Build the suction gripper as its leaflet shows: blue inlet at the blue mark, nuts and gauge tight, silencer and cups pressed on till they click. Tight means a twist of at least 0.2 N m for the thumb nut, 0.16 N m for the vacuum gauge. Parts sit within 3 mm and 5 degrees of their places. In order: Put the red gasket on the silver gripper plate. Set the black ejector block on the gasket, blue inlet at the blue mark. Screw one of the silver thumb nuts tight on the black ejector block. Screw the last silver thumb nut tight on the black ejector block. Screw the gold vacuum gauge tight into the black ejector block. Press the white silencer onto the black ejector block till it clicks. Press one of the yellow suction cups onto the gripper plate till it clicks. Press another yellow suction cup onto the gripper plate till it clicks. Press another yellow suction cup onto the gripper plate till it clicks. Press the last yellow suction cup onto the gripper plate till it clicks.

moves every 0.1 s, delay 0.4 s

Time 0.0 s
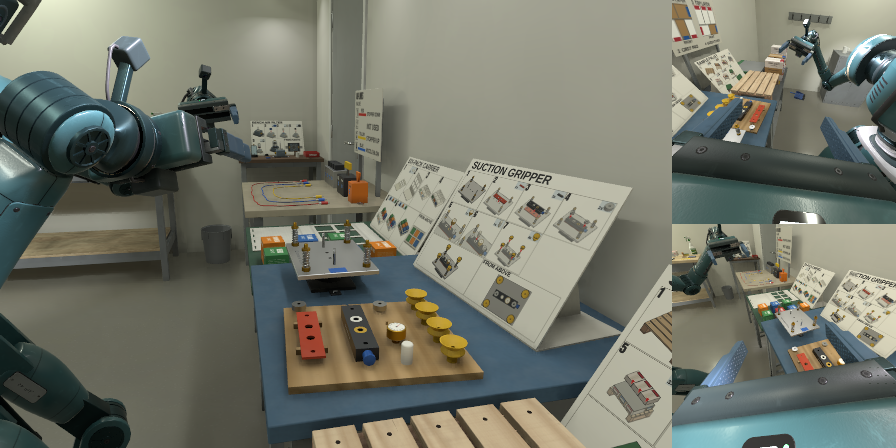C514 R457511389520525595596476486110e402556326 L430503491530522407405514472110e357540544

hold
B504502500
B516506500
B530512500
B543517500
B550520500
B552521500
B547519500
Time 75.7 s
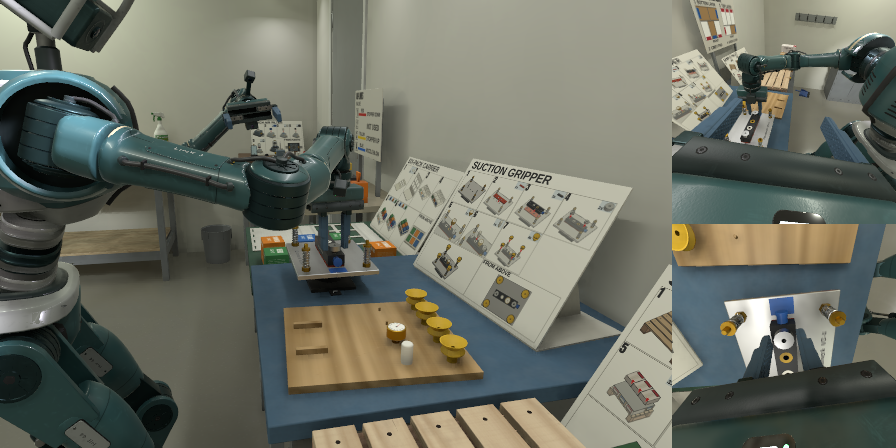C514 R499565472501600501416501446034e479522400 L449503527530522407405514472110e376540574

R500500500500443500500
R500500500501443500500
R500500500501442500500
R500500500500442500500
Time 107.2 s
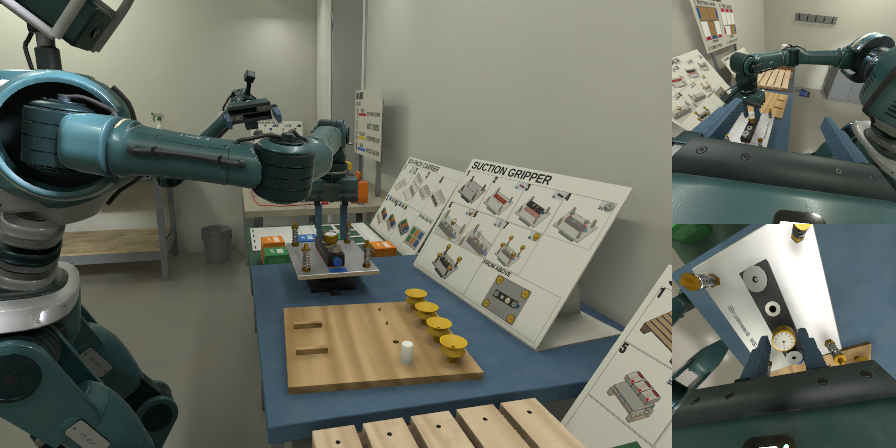C514 R497562482500600500596499526039e480515409 L449503527530522407405514472110e376540574

R501500500500439500500
R501500500500440500500
R500500500500439501500
R500500500500440501500
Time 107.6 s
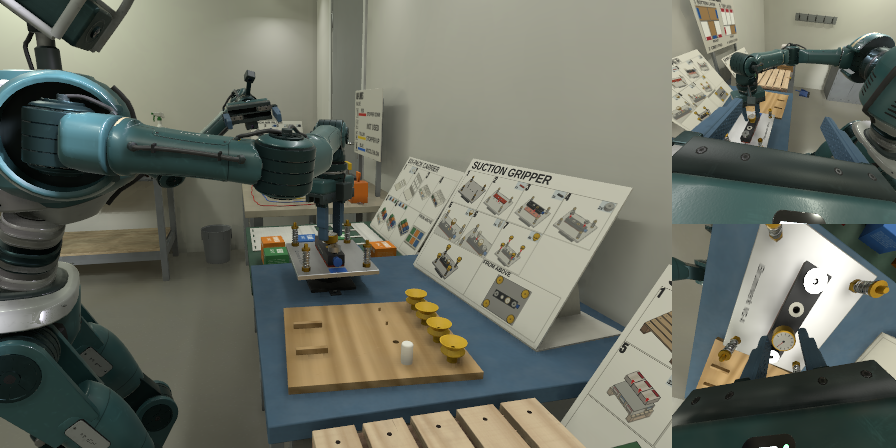C514 R497562482501600500540499592039e481513409 L449503527530522407405514472110e376540574

R500500500500439500500
R500500500500444500486
R500500500500464500500
R500500500500487500500
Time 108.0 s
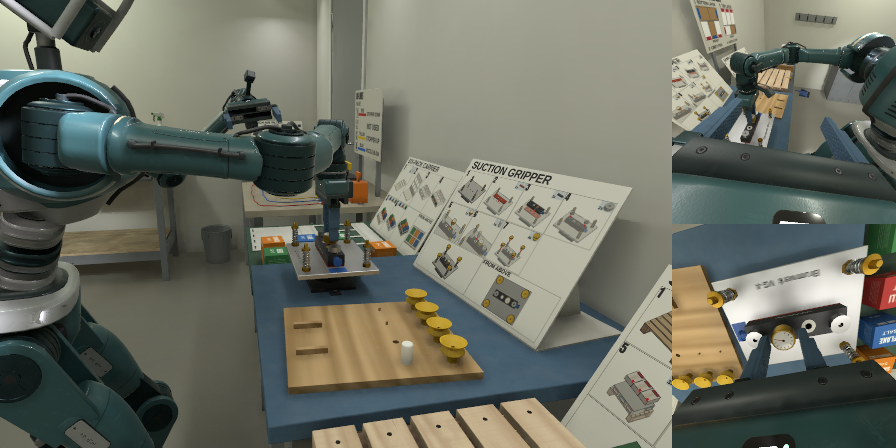C514 R497562482500600500453500588039e481512409 L449503527530522407405514472110e376540574

hold
R500500499500504500500
R500500499500525500493
R500500500500547500504
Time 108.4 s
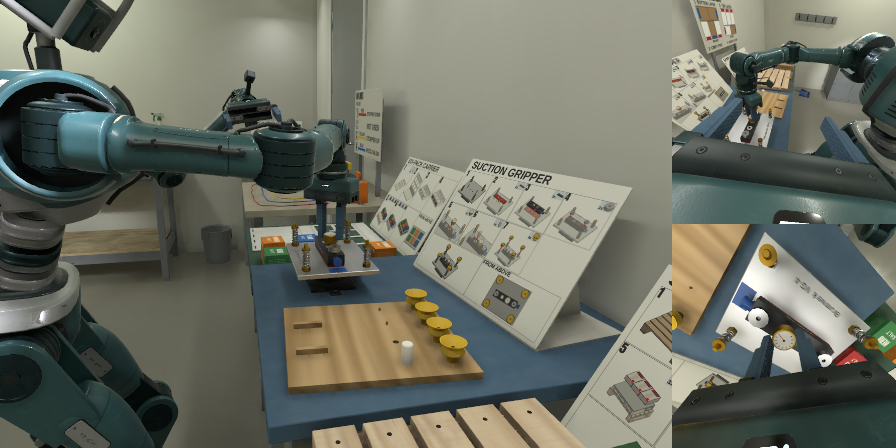C514 R497562483501600500410500543031e481512409 L449503527530522407405514472110e376540574

R500500500500558500500
R500500500499560500500
R500500500499561500500
R500500500500561500500
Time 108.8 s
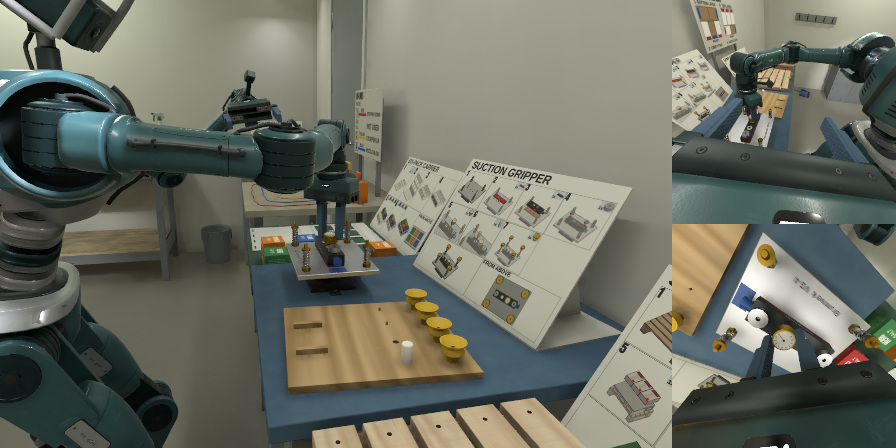C514 R497562483501600501422500563030e481512409 L449503527530522407405514472110e376540574

R500500500500561499500
R500500500500560499500
R500500501500560500500
R500500501500560500500
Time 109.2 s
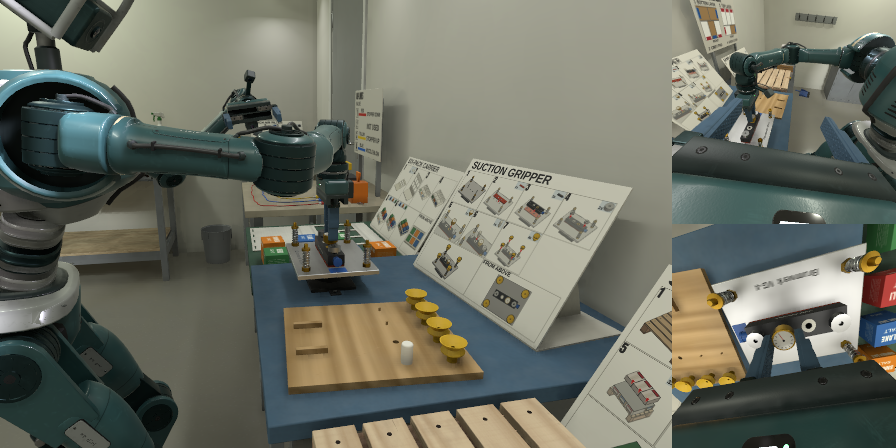C514 R497562482500600501500499600030e481513409 L449503527530522407405514472110e376540574

R500500501500560500500
R500500501500561500500
R500500501500561500500
R500500501500561500500
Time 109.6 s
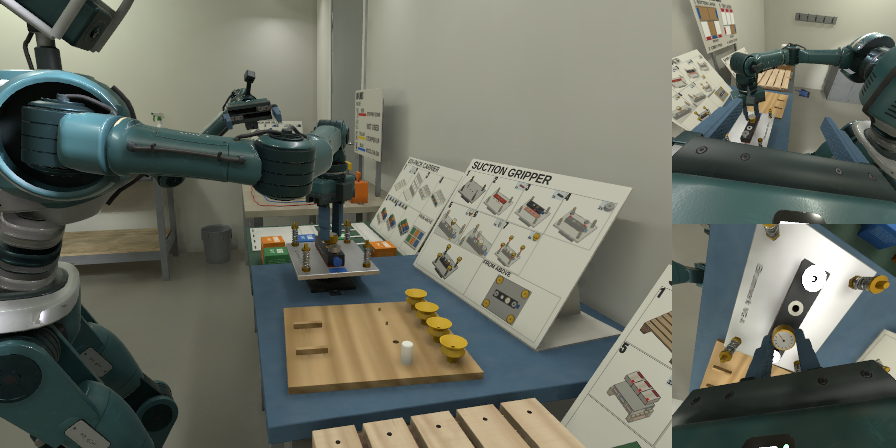C514 R497562482501600500577499564030e480515409 L449503527530522407405514472110e376540574

R501500501500561500500
R501500501500560499500
R501500501500561499500
R501500501500561499500
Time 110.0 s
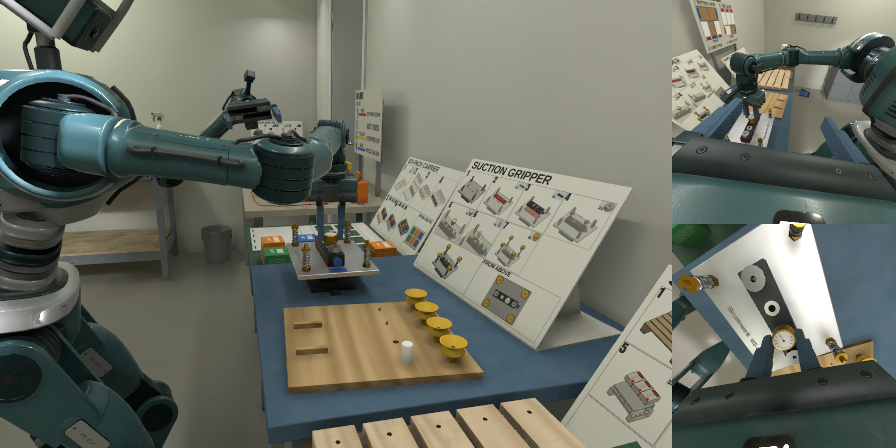C514 R497562482501600500598500480030e480516409 L449503527530522407405514472110e376540574

R501500501500561499500
R501500501500561499500
R501500501500560499500
R501500500500560500500
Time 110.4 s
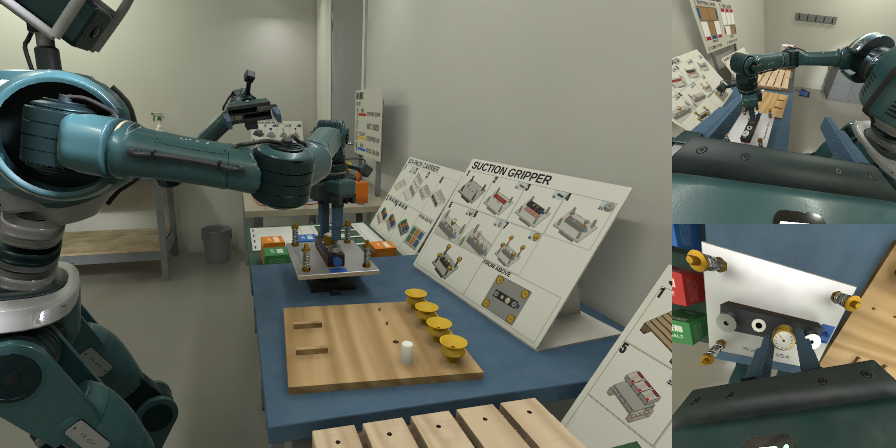C514 R496562482500600500546500411030e480518409 L449503527530522407405514472110e376540574

R501500500500561500500
R501500500499561500500
R501500500499561500500
R501500500500557500500
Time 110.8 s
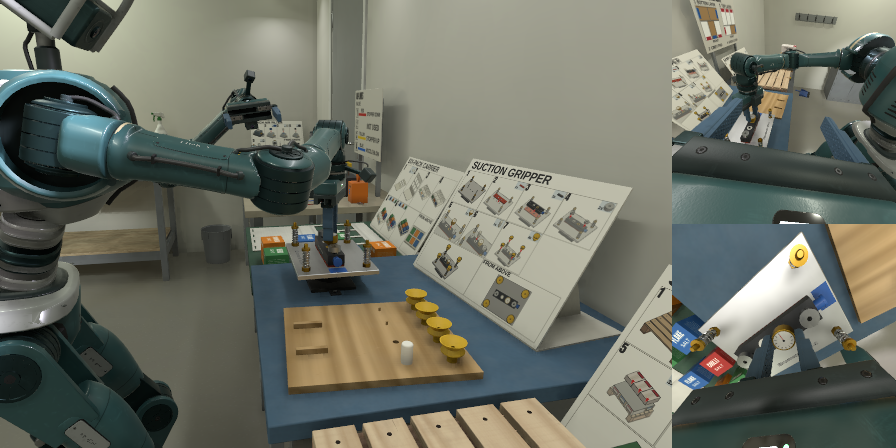C514 R496562482501600501460501408030e479520410 L449503527530522407405514472110e376540574

R501500500500537500500
hold
hold
hold
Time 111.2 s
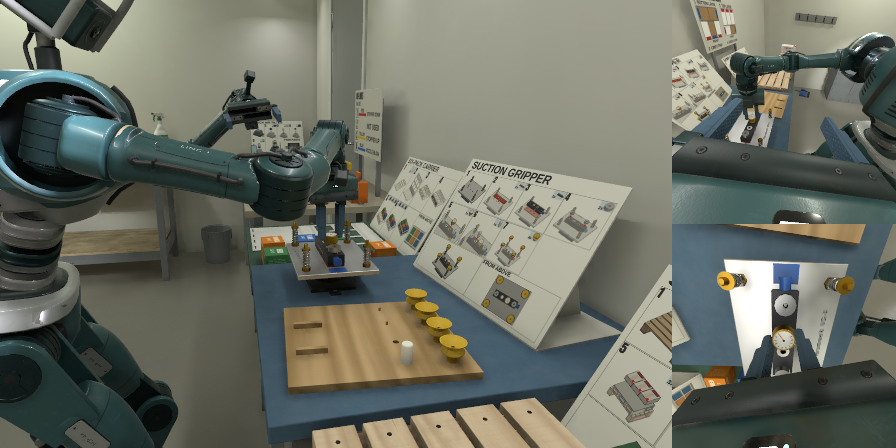C514 R497562483501600501404501473030e479523411 L449503527530522407405514472110e376540574

R500500500500500500515
R500500500500500500509
hold
R500500500
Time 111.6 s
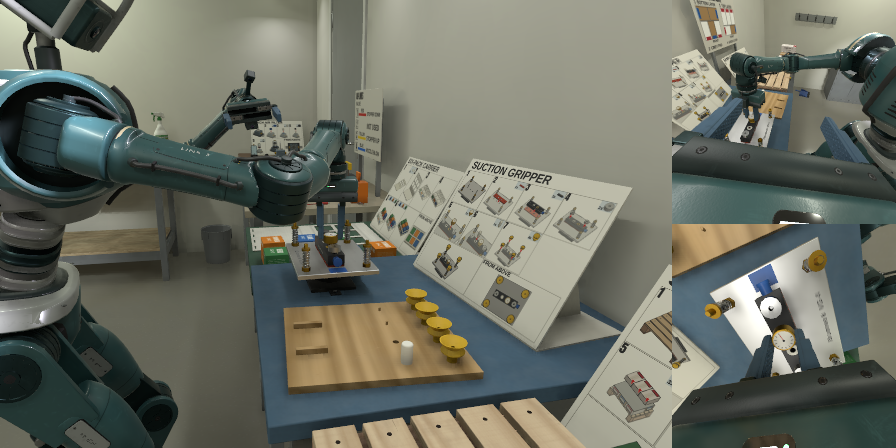C514 R497562483501600501400501495030e479523411 L449503527530522407405514472110e376540574

R500500500500486500500
R500500500500463500500
R500500500500446500500
R500500499500441500500
